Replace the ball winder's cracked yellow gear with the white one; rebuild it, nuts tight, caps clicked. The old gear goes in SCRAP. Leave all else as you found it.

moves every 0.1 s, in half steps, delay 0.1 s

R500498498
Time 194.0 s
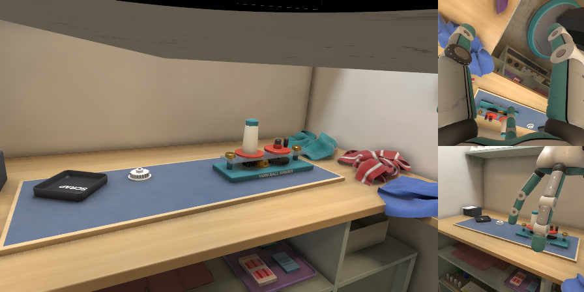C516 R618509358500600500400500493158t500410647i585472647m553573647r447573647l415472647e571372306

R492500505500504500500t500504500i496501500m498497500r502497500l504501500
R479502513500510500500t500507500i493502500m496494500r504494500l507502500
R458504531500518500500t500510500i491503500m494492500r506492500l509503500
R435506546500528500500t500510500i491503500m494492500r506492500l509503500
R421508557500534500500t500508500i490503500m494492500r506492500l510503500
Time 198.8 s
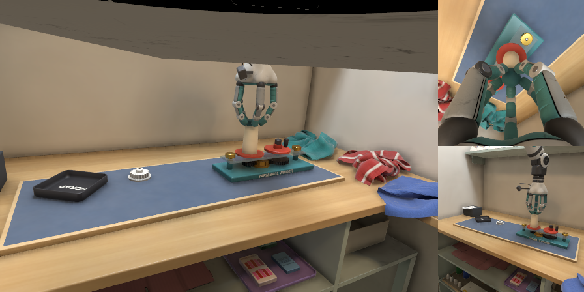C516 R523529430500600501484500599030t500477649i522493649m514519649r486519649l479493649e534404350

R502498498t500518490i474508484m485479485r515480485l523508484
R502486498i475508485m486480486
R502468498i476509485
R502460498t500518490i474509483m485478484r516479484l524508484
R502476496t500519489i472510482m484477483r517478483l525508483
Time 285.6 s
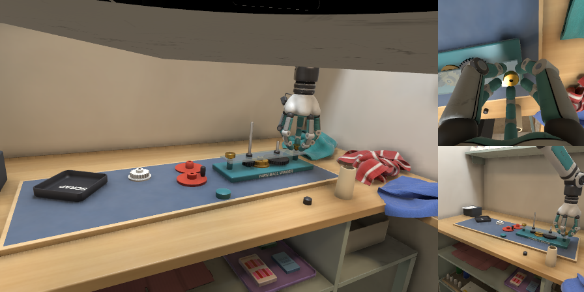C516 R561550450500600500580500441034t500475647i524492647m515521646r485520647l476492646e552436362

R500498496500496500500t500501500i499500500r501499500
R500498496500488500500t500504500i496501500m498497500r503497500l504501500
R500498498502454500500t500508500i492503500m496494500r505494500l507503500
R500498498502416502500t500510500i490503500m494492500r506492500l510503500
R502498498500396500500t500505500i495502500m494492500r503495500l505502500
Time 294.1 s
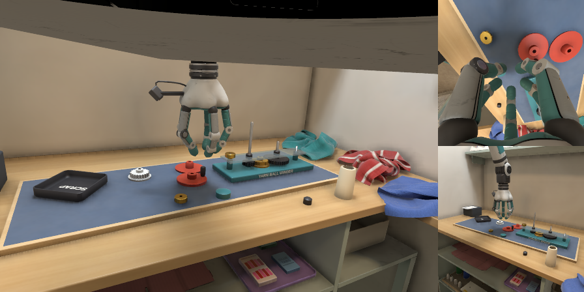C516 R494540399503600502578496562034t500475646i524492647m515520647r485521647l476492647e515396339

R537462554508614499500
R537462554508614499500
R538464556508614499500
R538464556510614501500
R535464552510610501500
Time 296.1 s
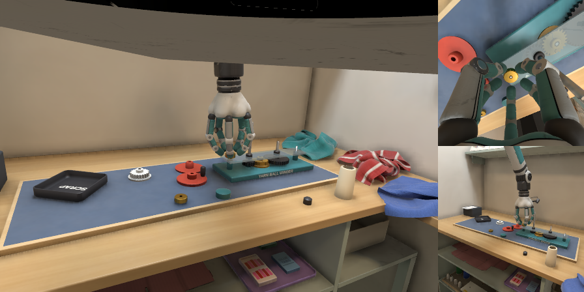C516 R510549423509600504552499415034t500475646i524492647m515520647r485521647l476492647e523412352

R502504498
hold
hold
Rt500503500i497501500m498497500r502497500l504501500
R502498498500496500500t500504500i495502500m497496500r503496500l506502500
Rt500504500m497496500r503496500
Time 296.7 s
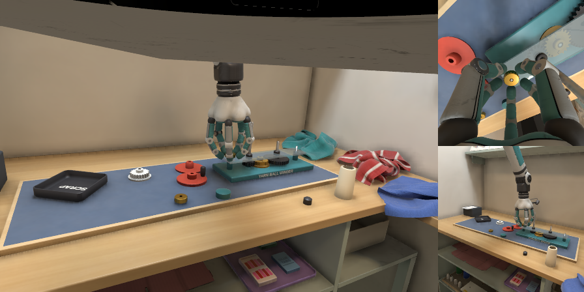C516 R510551423508600504552499415031t500476646i523492647m514519647r487519647l478493647e522414353

R502498498500488500500t500504500i495502500m497496500r503495500l505502499
R502498498498452498500t500504500i495502500m497496500
R502498498494414496500t500501499i497501498m498497498r501498498l504501498
R502498498492396495500t500505497i490502494m495491494r506493495l511504494
R502498498492394495500t500510494i483503490m491485490r510488491l517507490
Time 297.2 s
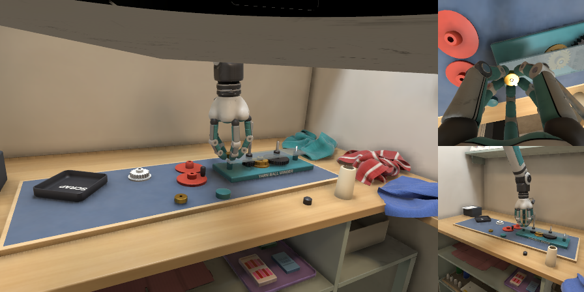C516 R510551423508600505584495446023t500480646i520495647m511517647r489515646l482493647e522413353

R500498500492392495500t500511494i481504489m490483489r510487491l518508489
R502496500490392495500t500508496i484502492m492485491r508489493l515510491
R502496498490392495500t500505498i487500494m493487493r507491494l510514493
R502496498492392497500m493486492r508490493l509520492
R504496498492392497500t500506497i486499493m492485491r511487491l508525491
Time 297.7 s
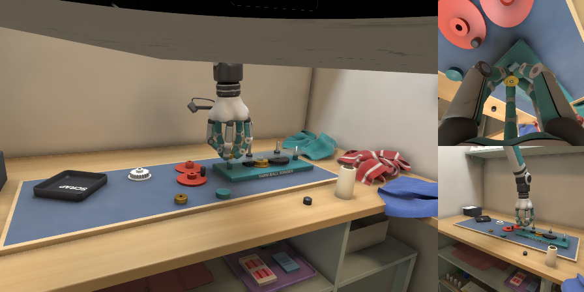C516 R509551423508600504591490541021t500483645i517496646m511516646r488515647l487487646e522414353

R502496498492392495500t500507496i485500492m490485490r512485489l511519490
R502498498492392495500t500508495i484501491m488485489r512484488l515515489
R502498498492392495500i485503491m486487489r510483488l516511489
R502496500492392495500t500508496i486503492l516510490
R502496500492392495500m485489490r509483489l516510489
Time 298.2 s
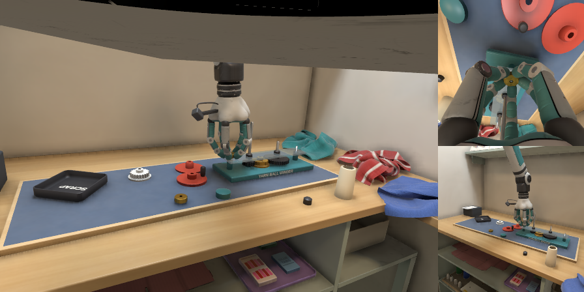C516 R510551423508600505515494599021t500483645i516494645m513514646r490516646l483496646e522413353

R502496498490392495500
R500496498490392495500
R500498498492392495500
R502496498492392495500i487503493m487489491r512484488l517512488
R502496498492392495500
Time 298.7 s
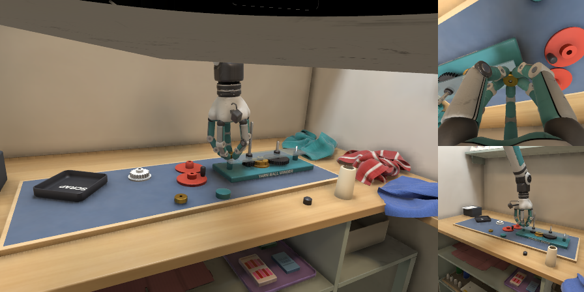C516 R510551423508600505425503566020t500482645i516495645m511514645r489515646l482494647e522413353

R500498498492392495500
R500496498492392495500r511486490
R500496498492392495500
R500498498490392495500i487502494m486490492l517513488
R500498498490392495500i487502493r512485489
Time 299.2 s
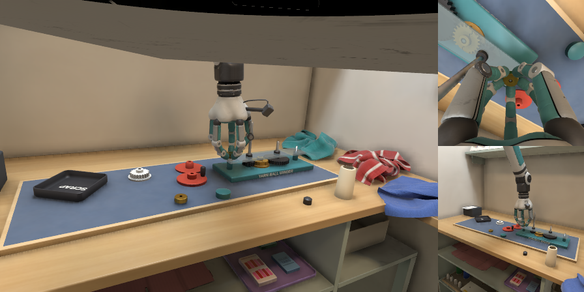C516 R510551423508600505404509472020t500481646i517494646m511514645r489514646l483493647e523413353

R500498498492392495500
R502498498490392497500
R500498498490392495500t500510494m486491491r511487491l517514488
R500498498492398495500
R500498496496436498500
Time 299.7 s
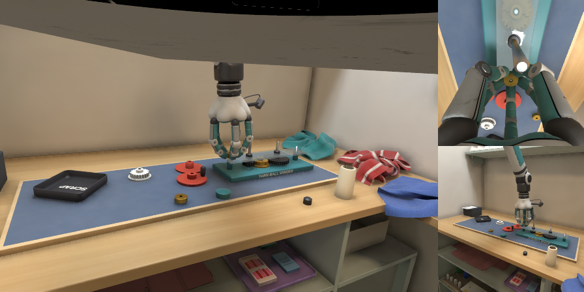C516 R510551423509600504471507404020t500482646i517494646m512514646r490514645l483494646e522414353

R502498496498476500500
Rt500509495m484490490
hold
Rt500507496i489502494m488492493r507489493l513508492
R500496496502504500500t500502499i496501498m496497498r503496498l505503498
R500494496t500499500i501500500m500501500r500501500l499500500
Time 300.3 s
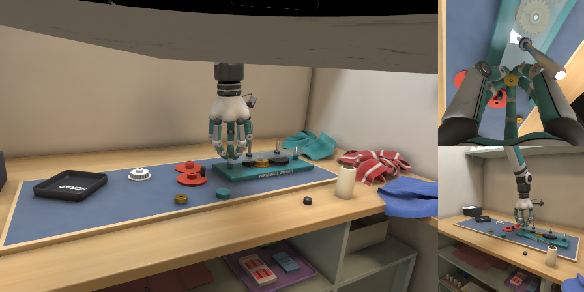C516 R510551423508600504491505401021t500482646i518494646m512514646r490515645l483494646e523413353

R498488494500506500500m500501500
R496482494500514500500r499501500
R496484494504548502500t500500499i500500499m500500499l499500499
R500492496508584503500t500497500i502499499m502502500r498503500l497499500
R502496498508602505500i504499500m502504500r497503500l495499500
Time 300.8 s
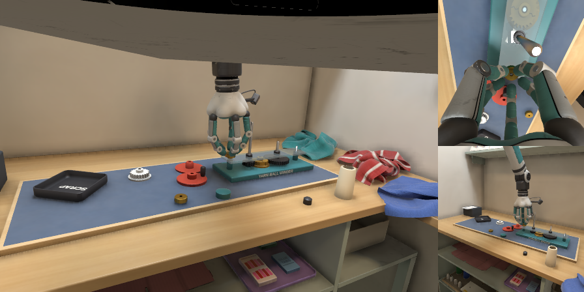C516 R508548422508600505466507406024t500480645i520494646m513516646r489516646l482494646e522411352

R502496498508606505500t500497501r497503501l495499501
R502498498508606505500t500498501
R502498498508606503500
R504498498508606503500t500499500m500501500r499501500
R502498498510606505500t500499500r499501500
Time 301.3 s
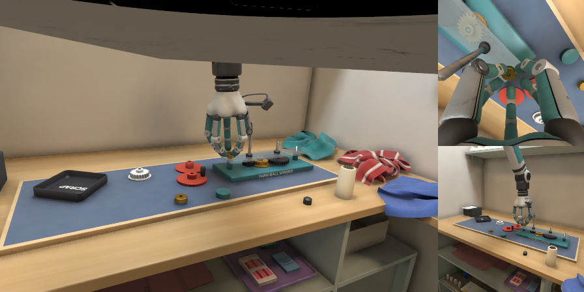C516 R508548422509600504403509477032t500476647i523493646m515519646r486519646l477492647e522411352

R502498498510606505500
R502498498508606505500
R502498498508606505500
R502498500510606505500
R502498500510606505500
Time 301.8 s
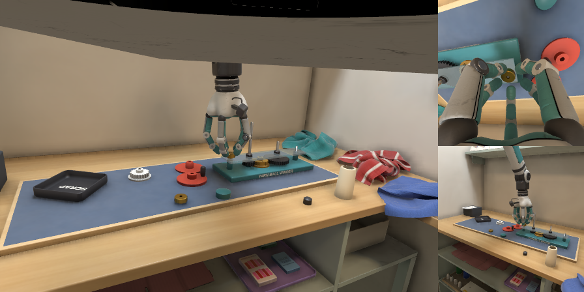C516 R509548422508600504427503568034t500475647i523493646m515520646r486520646l477492647e522411352

R502498498508606505500
R504498498508606505500
R504498498508606505500
R502496498508606505500
R502496498510606505500
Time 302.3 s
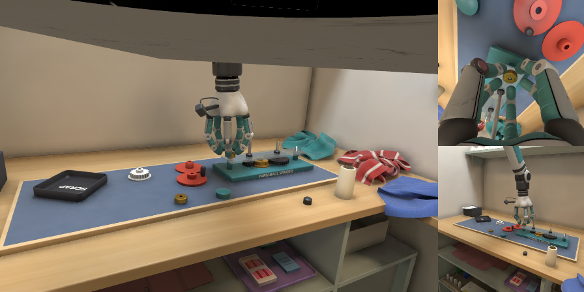C516 R509548422508600504516494599034t500475647i523493646m515520646r486520646l477492647e522411352

R502498498510606505500
R502498498508606505500
R502498498508606505500
R502498498508606505500
R502498498508606505500
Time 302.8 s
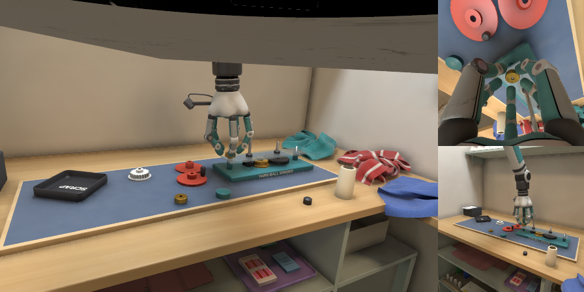C516 R509548422508600504591491541034t500475647i523493646m515520646r486520646l477492647e522411352

R502498498510606503500
R502498498510606503500
R502498498510606505500
R502498498508606505500
R506506500506578504500
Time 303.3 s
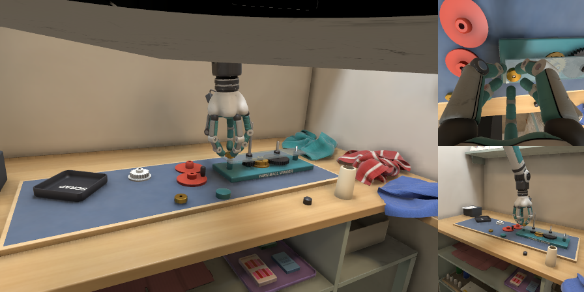C516 R509548422509600505584495446034t500475647i523493646m515520646r486520646l477492647e522411352

R510516501504536502500
R508516501
hold
R502498500500500500500
hold
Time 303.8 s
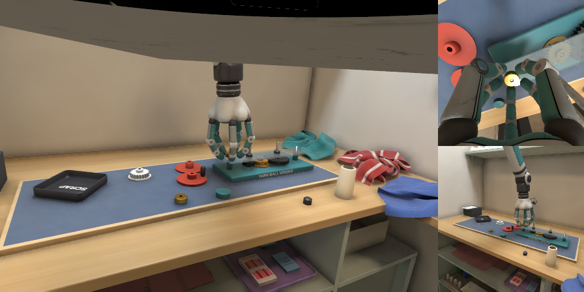C516 R510551423509600505568498427034t500475647i523493646m515520646r486520646l477492647e522413353

Rt500501500l501500500
Rt500504500i496501500m498497500r502497500l504501500
R504498498500496500500t500505500m497497500r503496500l505502500
Rt500505500i495501500m497497500l505502500
R502496498500494500500t500505500i495502500m497496500r503496500l505502500
R502496498496464498500t500500499r503496500l501500500
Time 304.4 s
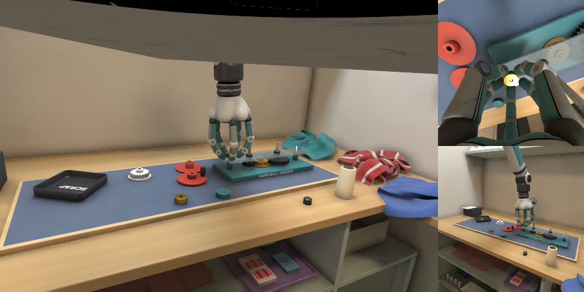C516 R510551423509600505569497428026t500480647i520493647m512517646r488517647l480494647e522413353

R502498498494424496500t500502499i497501498m498498499r501498499l504501498
R502498498492402497500t500506497i492501495m496494496r504495496l509503495
R502498498492396497500t500508496i489501493m495492494r506493494l512505493
R502498498492394497500t500508496i487502493m494491494r507492494l513505493
R502496498492392495500t500509495i486501493m493490493r508491493l514505492
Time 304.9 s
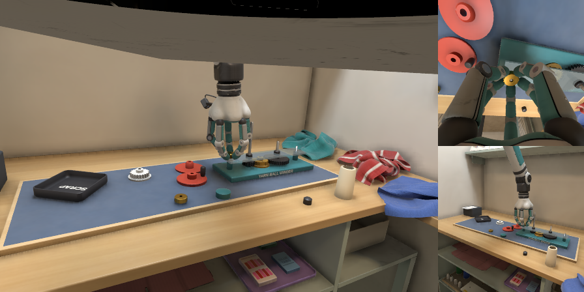C516 R510551423508600505599492485021t500482646i519495646m511516646r489515646l482494647e522413353

R502496498490392495500t500508496
R502496498490394495500m493490494r508491494
R502496498492394495500
R502496498492392495500
R502496498492392495500
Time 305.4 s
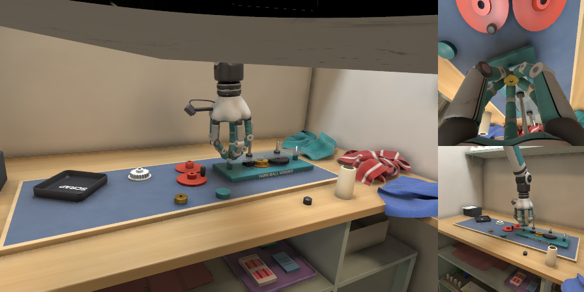C516 R510551423509600505566491574021t500482646i518496645m511515646r489515646l482495646e522413353

R502496498490394495500i487499494
R502496498490394495500
R502498498492394495500
R502498498492394495500
R502496498492392495500
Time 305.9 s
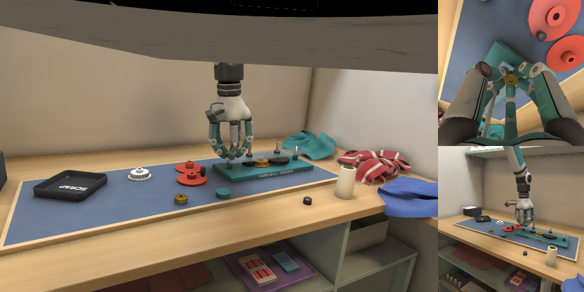C516 R510551423508600505474498597020t500482646i518495645m510515645r489514646l482495646e523413353

R502498498490392495500m494492494r509492493l515502492
R502498496492394495500
R502496496492394495500
R502496496492394495500t500509495i487499494m494493496r509493494
R502496498492394495500
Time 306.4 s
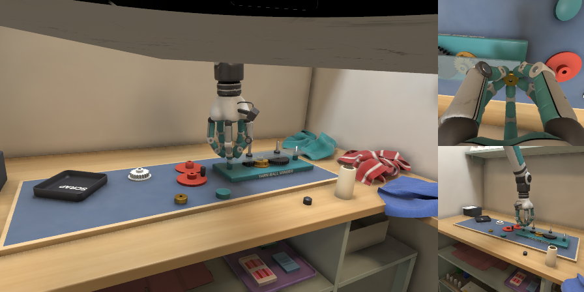C516 R510551423508600505405506531020t500481646i518495645m510514644r489514645l482495647e523413353

R502496498492392495500
R504496498492392495500
R504498498492394495500
R504496498492394495500
R502496498492392495500r508494495l515502492
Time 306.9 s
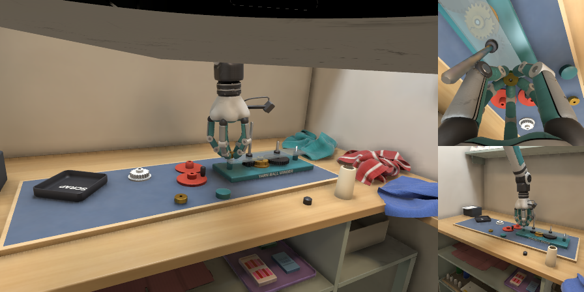C516 R510551423508600505422509438020t500481646i518494646m511514645r489514645l482495646e523413353

R502498498492392495500
R502496498494414496500
R502498498496454498500t500510495i485500493r507494496l515501493
hold
hold
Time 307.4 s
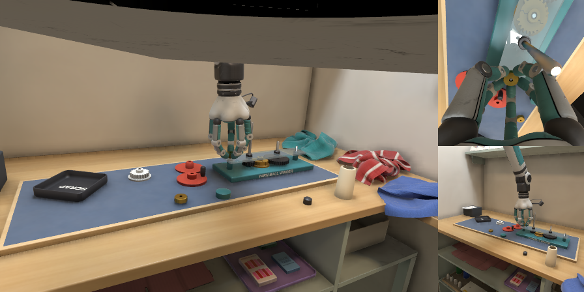C516 R510551423508600505490505401020t500481646i518494646m511514645r490514645l483495646e523413353

R502496498500502500500t500509496i488501494m495495497r506496497l512501494
R502494498500504500500t500503499i495500498m498498499r502498499l505500498
R500488496502506500500t500500499i501500500m500501500r499500500l499500500
R496480494502512500500t500499500
R496482496504546502500m500501499r499501499
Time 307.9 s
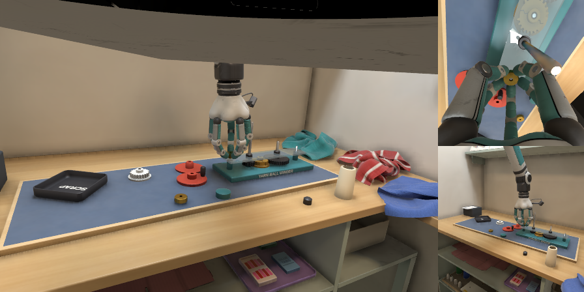C516 R510550423508600504488505401022t500480647i520493647m512515646r489514645l482494646e523412352

R498490496506584504500t500499500i500500499r499502500l499499500
R502496498508602503500t500496500i504499500m503504501r497505501l495498500
R502496500508606505500t500496500
R502498498510606505500t500497500r498504501
R504498498510606505500m501502501
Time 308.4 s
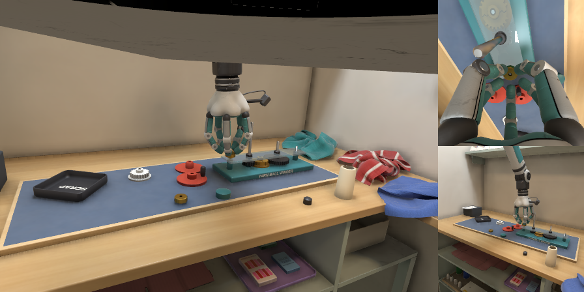C516 R509548422508600504426509433029t500477647i522493647m514518646r487518645l479493646e522411352

R502498498508606505500r499501501
R502498498508608505500
R502498498508606505500
R502498498508606505500
R502498498508606505500
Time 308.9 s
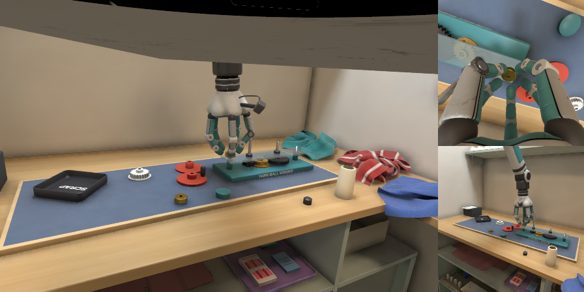C516 R509548422508600505403507525033t500475647i524492647m514520647r485520647l477493646e522411351

R502498498508606503500
R502498498508606503500
R502498498510606505500
R504498498510606505500
R504498498508606505500
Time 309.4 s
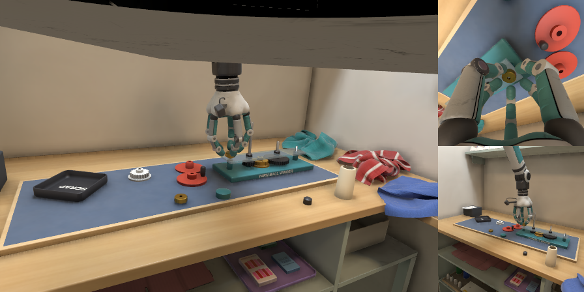C516 R509548422509600505467499595033t500475647i524492647m514520647r485520647l477493646e522411351

R502498500508606505500
R502498500510606505500
R502496498510606505500
R502496496508606505500
R502498498508606505500
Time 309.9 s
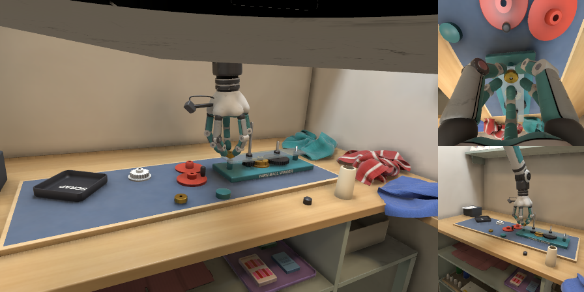C516 R509548422509600505561491579033t500475647i524492647m514520647r485520647l477493646e522411352

R502500498510606505500
R502498498510606505500
R502496498508606505500
R502498498508606505500
R502498498508606505500
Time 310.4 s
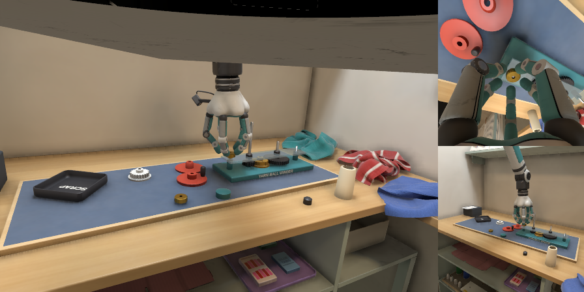C516 R509547422508600504599492493033t500475647i524492647m514520647r485520647l477493646e522411351

R502498498508606503500
R506506500506578504500
R510516501504536502500
R510516503
hold
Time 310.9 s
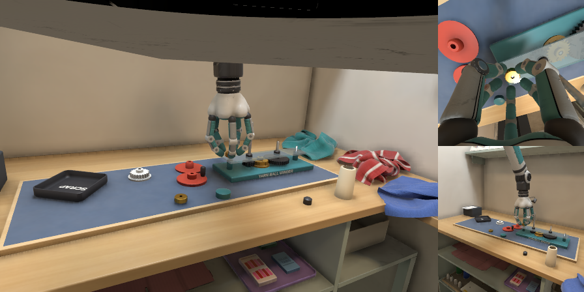C516 R510549423508600504568498427033t500475647i524492647m514520647r485520647l477493646e523412352

R502500498500500500500
hold
Rt500501500i499500500r501499500
R500496498500498500500t500504500i495501500m498497500r503497500l503501501
R500496498500496500500t500505500i495502500m497496500r503496500l504501501
R500496498500496500500t500505500i495502500m497496500r503496500l504501500
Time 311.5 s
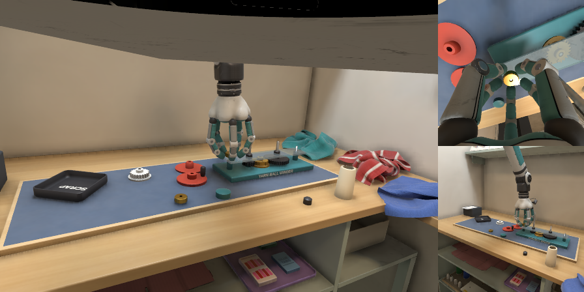C516 R510551423508600504568497427031t500477647i523493647m514519647r486519647l477493646e523413353

R502498498500494500500t500505500m497496500r503496500l506502500
R502498498498466498500t500502499i495501498m498497498r502497498l504501498
R502498496494426496500t500504497i491503495m495493496r505494496l507502496
R502500498492400497500t500506496i489503494m495492495r506493495l508503495
R502498498492394497500i489503494m495492495r506493495
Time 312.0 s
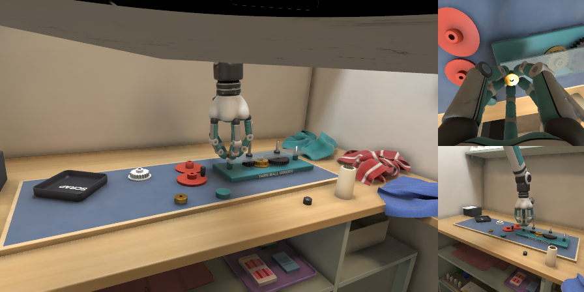C516 R510550423509600505586495449022t500481646i520494647m511516647r489515647l483494646e522413353

R502496498492394495500t500507497i488503494m494490494r508491494l509503495
R502498498492394495500t500507496i486503493m493489493r509490493l511503494
R502498498490392495500i487503493
R502496498490392495500
R502496498490394495500
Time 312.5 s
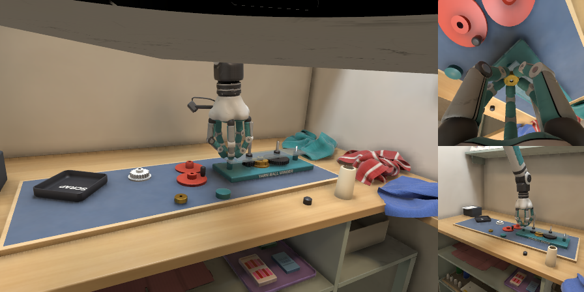C516 R510551423509600505590490543021t500482645i518495646m511516646r488515646l483495646e522413353

R502496498492394497500
R502496498492394497500m495489494r511491492
R500496498492394495500
R500496498490392493500
R500496498490392495500
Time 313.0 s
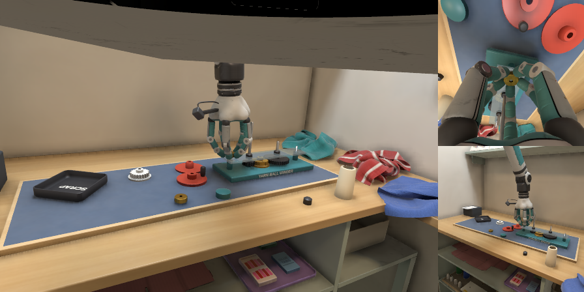C516 R510550423508600505513494599021t500482645i518495646m510515646r488514646l482494646e523413353

R500496498492394495500i489502495r512491492l512504493
R502496496492394495500
R502496496492392495500
R502498498492392495500
R500498496492394495500
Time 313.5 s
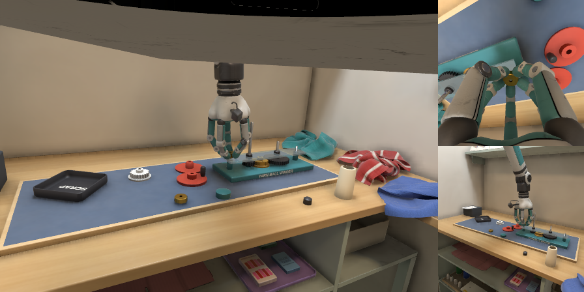C516 R510550423508600505424503565020t500482646i517494646m510514645r488515646l482495646e523413353

R500498496492394495500i489504494m495492495l513502492
R502498496492394495500
R502498496492392495500
R502496496492392495500m495493496r510493493l513503493
R502496496492394495500
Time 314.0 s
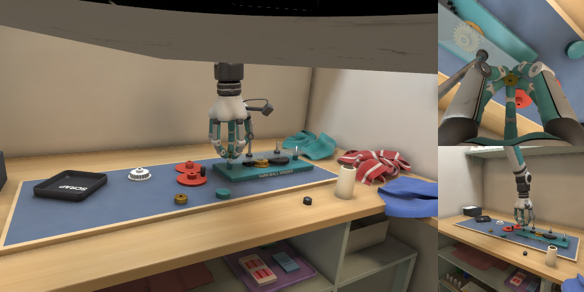C516 R510550423508600505404509473020t500481646i518493646m511514645r489514645l482494646e523413353

R502496498492394495500
R502498498490394495500
R502496498490392495500t500509495i488505494m494494496r509494495l512502494
R502496498494412496500
R502498498498454498500
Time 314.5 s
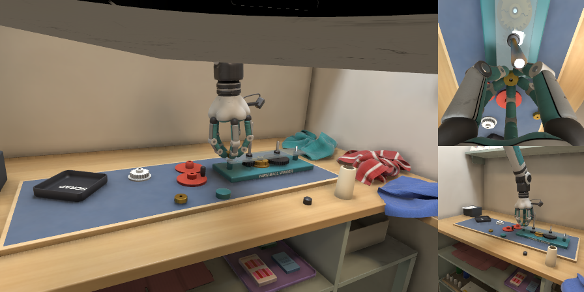C516 R510550423508600504470506405020t500481646i519493647m512514645r490514645l483494645e522413353

Rt500507496i489504494m494495496r507494496l510500495
Rt500506497i491503495m495496497r506496497l508499496
Rl508499497
R502496498t500503499i495502498m497498499r503498499l504500499
R502496496500502500500t500501500i499500500m500499500r500499500l501500500
R500492496500504500500t500500499i501500500m500500499r500500499l500500499
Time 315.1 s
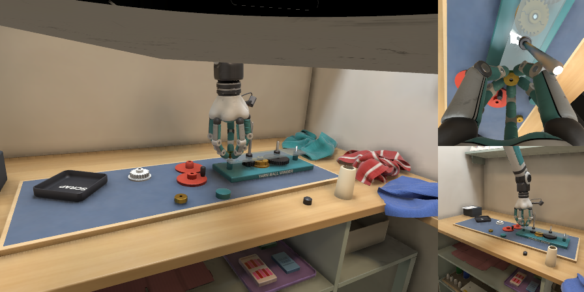C516 R510550423508600505490506401022t500481646i520493647m512515646r490515646l482494646e522413353

R496484494500506500500t500500499m500501499r500501499l500500499
R496482494502524502500t500500499i500500499l499500499
R498486496506562504500t500500499i500500499m501501500r499502500
R500492498508594503500t500497500i503499500m502503501r498503501l496499501
R502496498508604505500i503499500m502504501r497504501l496499501
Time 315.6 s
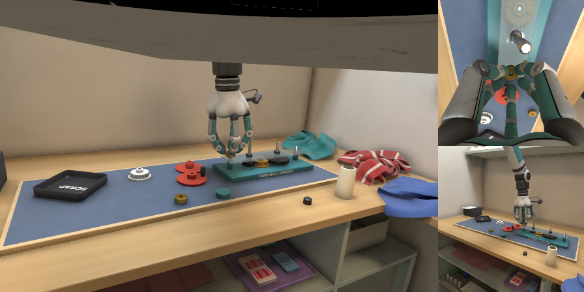C516 R509547422508600505459508409024t500479645i521493647m513516645r489516645l481494645e522411351

R502498498508606505500t500497501r497503501l496499501
R504498498508606505500r498502501
R502498498508606505500l498499501
R502498498510606503500r499501501
R502498500510606503500t500499500m500501500
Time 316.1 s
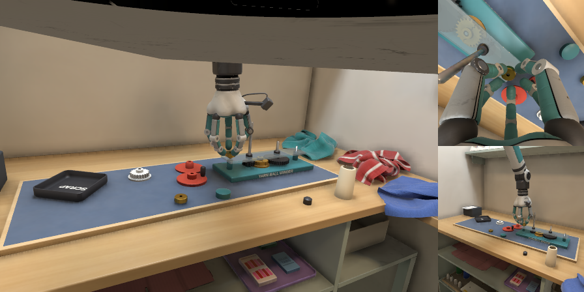C516 R508547422508600504402509484032t500476646i524492647m514519646r486519646l477493646e522411351

R502498498508606505500
R504498498508608505500
R502498498508608505500
R502498498510606505500
R502498498510606505500
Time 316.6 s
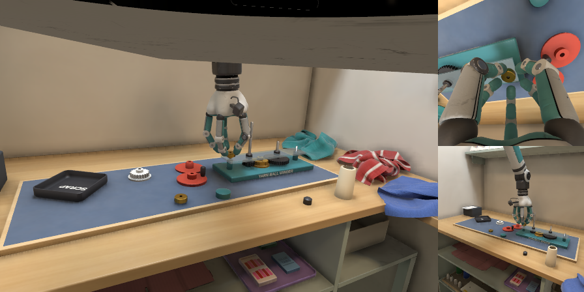C516 R508547422509600504433503574034t500475646i524492647m514520646r486520647l476492647e522411351

R502498498508606505500
R502498500508606505500
R502498500508606505500
R502498498510606505500
R502498498510606505500
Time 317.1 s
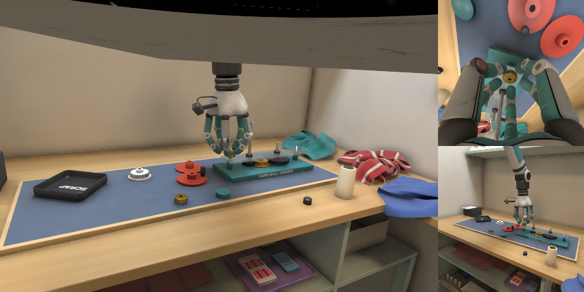C516 R508548422508600504524494597034t500475646i524492647m514520646r486520647l476492647e522411352

R502496498508606505500
R502496498508606505500
R504498498508606505500
R502498498510606505500
R502498498510606503500
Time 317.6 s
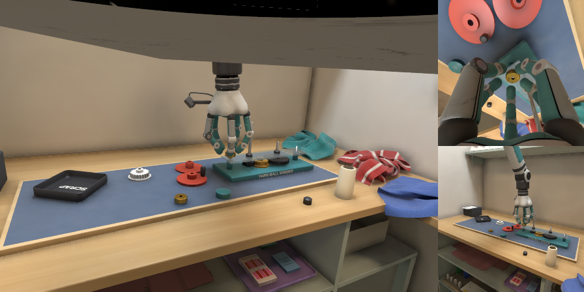C516 R509547422508600504594491533034t500475646i524492647m514520646r486520647l476492647e522411351

R502498498508606503500
R502498498508606505500
R502498498510606505500
R504500498508596505500
R506510500506560504500
